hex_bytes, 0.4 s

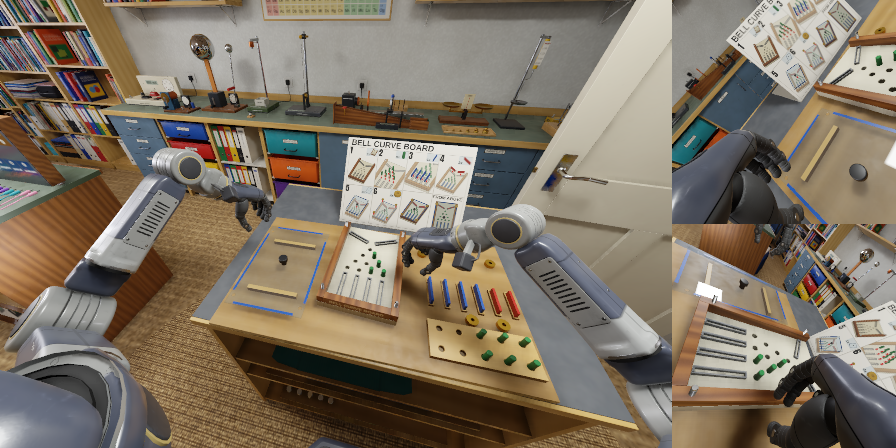R 201 457 372, -5 100 3, -69 -5 72, 24, tips 15 27 125, 24 67 126, 6 66 125, -10 40 66, -21 39 60. L -218 412 490, 0 100 0, -60 0 -80, 39, tips 15 -20 124, 21 -74 125, 4 -74 125, -12 -74 122, -28 -76 109. Base. Camera 563, 0 65 76, 100 0 0

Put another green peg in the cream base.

80F37C7E47EC7F47F0C09800800800800800800800800800800800800800800800800800800800800800968800800800800800800800800800800800800800800800800800800
